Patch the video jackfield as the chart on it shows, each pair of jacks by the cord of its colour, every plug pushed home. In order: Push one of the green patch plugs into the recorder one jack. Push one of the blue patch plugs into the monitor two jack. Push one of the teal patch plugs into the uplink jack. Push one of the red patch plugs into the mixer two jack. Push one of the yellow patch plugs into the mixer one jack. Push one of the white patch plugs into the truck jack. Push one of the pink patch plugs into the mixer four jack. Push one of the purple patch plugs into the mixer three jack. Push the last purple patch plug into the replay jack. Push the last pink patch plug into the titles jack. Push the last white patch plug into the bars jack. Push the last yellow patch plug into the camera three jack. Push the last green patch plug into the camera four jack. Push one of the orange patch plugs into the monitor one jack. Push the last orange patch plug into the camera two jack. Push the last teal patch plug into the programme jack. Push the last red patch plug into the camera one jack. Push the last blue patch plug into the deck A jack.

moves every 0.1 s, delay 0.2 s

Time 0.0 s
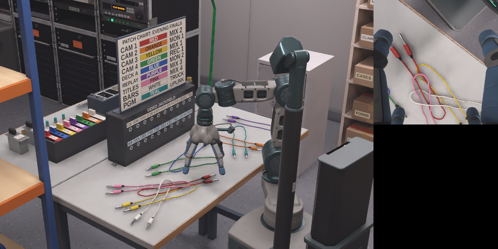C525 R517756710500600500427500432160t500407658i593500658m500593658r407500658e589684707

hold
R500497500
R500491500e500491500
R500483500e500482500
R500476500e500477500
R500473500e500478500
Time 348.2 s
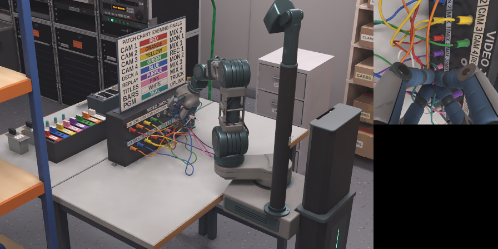C525 R487744788456584532494461592003t500486655i509500653m500508653r483500657e540665705

R495504504
hold
R500500501
hold
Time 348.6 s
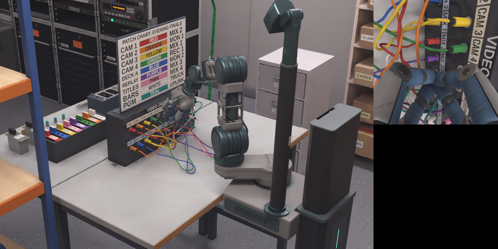C525 R484746791456584532494461592003t500486655i509500653m500508653r484500657e539665709

R500500501
R497500503498500498500
R494500506497501496500
R492500507497501497500
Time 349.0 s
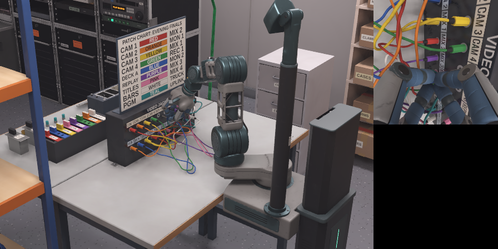C525 R484746791456584532494462592003t500486655i509500653m500508653r484500657e538665710

R493500505
R495500504
R496500504
R496499504
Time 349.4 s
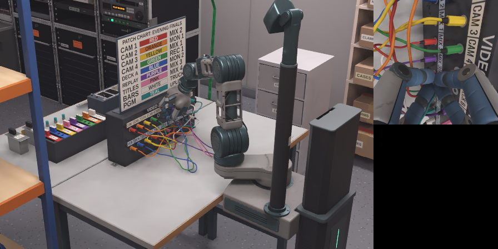C525 R481747793460587530493465593003t500486655i509500653m500508653r484500656e537665714

R496499503
R497500503
R498500502
hold
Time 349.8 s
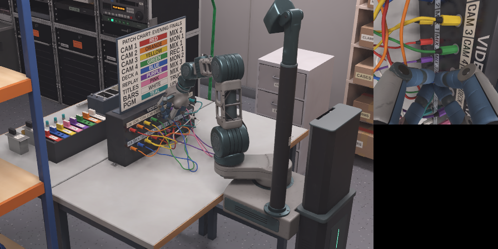C525 R480746795460587530493465593003t500486655i509500653m500508653r484500656e536666716

hold
hold
R499500501
R497500502
R496500503501500501500
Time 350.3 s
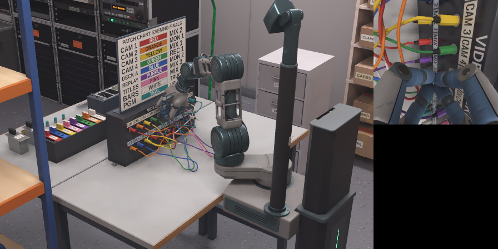C525 R479746795459586530493465593003t500486655i509500653m500508653r484500656e536666716

R496500503503500503500
R496500503504500505500
R495500504505500506500
R495500505506500508500
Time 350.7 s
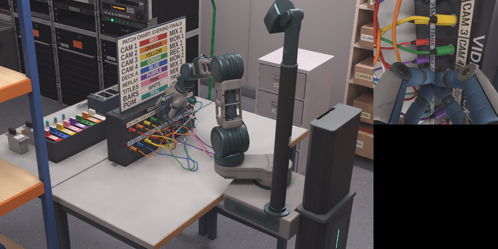C525 R478746796456584532495462592003t500486655i509500653m500508653r484500656e536666716

R496499504507500509500
R495500504507500508500
R494500506507500507500
R492500507506500506500
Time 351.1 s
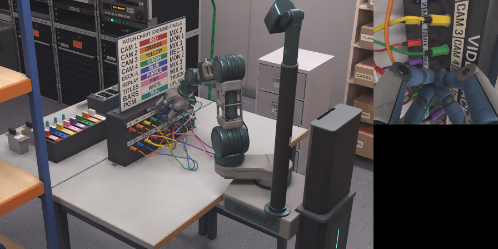C525 R477746797447575539500454589003t500485656i509500653m500508653r485500656e537665714

R491500508
R489501509
R488500510501499501500
R491500509
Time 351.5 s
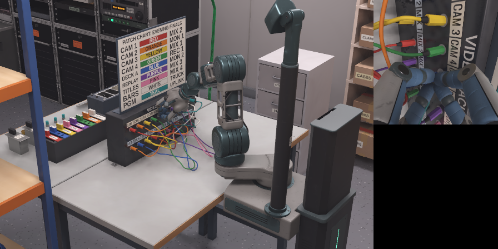C525 R476746798445572542502451587004t500485656i509500653m500508653r485500656e537665714

R492501507502500502500
R493501506
R493501507502500502500
hold
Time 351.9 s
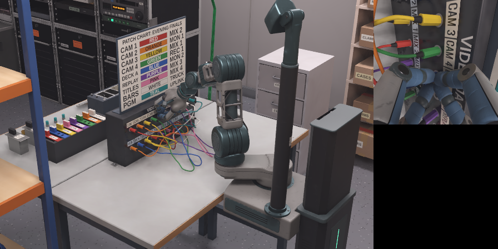C525 R475746799445572542502451587004t500485656i509500653m500508653r485500656e537666715

hold
R497500503t500518489i479500485m500479485r527500481
R500499499t500508495i492500494m500492494r515500491
R500494499t500497500i507500502m500508502r498500499
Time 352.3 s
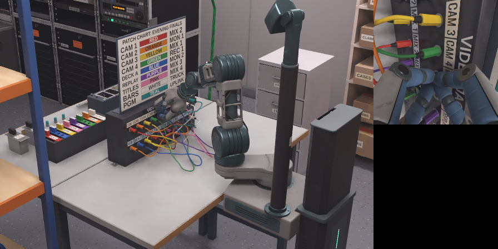C525 R475746799445572542502451587004t500485656i509500653m500508653r485500656e537665715

R501487498t500492502i513500504m500514504r492500502
R507481494t500492502r491500502
R516478490499500499500t500490502i512500503m500512503r489500502
R526477486497500497500t500483501i519500502m500519502r482500501
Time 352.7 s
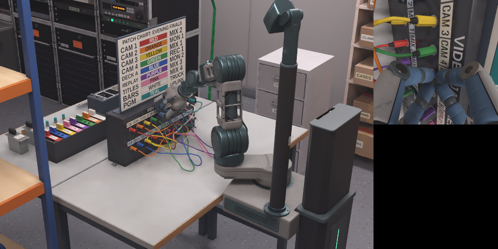C525 R476741797444571543502450586020t500479657i519500656m500519656r480500657e538665711

R536476487495501494500t500480500i522500501m500522501r480500500
R541473493493501492500m500518500
R543470501492501490500
R541471507491500489500
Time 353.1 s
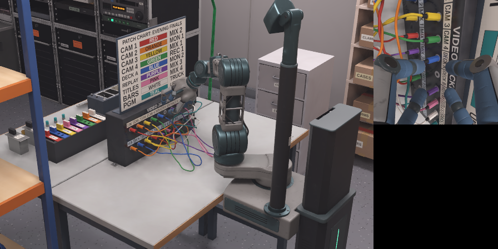C525 R489731792449577539500455589061t500459658i539500658m500539658r461500658e541665702

R537473508491500489500
R531478507492500491500
R525482506494501493500
R518488504495501495500
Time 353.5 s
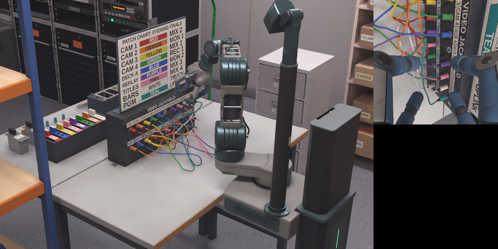C525 R506718795463588529494466594067t500457657i543500658m500543658r457500657e541665709

R512492503497500497500
hold
R502499501499500499500
hold
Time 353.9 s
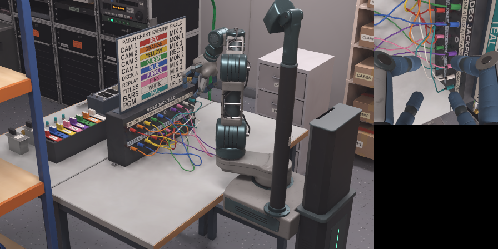C525 R511716796466590527494470595067t500457657i543500658m500543658r457500657e542665714

hold
hold
hold
hold
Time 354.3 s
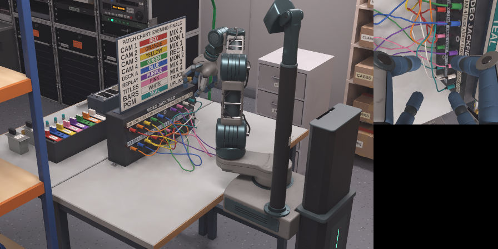C525 R511715796467591526493470595067t500457657i543500658m500543658r457500657e542665715

hold
hold
hold
hold
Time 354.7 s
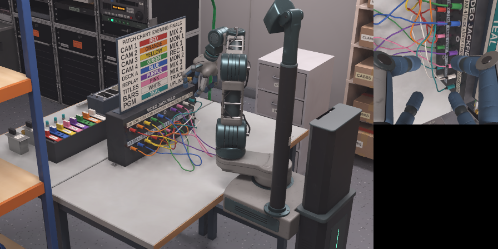C525 R511716796467591526493470595067t500457657i543500658m500543658r457500657e542665715

hold
hold
hold
hold
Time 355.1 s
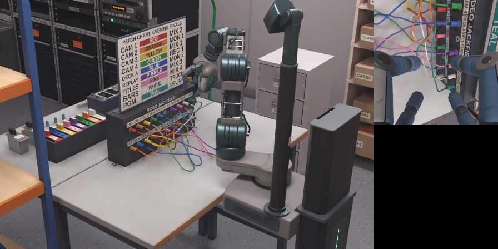C525 R511716796467591526493470595067t500457657i543500658m500543658r457500657e542665715

done
